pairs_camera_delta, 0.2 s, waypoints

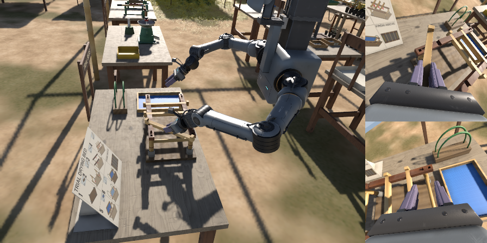R -98 -254 1703, -76 57 31, -7 -55 83, 42. L -77 35 1336, -61 23 76, 53 -59 61, 19. Base. Camera 1079, 6 -81 -58

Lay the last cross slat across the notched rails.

R: position x=+0 y=+1 z=+0 rotation rx=+0.1 ry=-0.4 rz=-0.1 | L: position x=-2 y=+0 z=+1 rotation rx=-0.2 ry=+0.1 rz=+0.0 grip=-19 | base forward=+15 left=-122 turn_left=+8.8
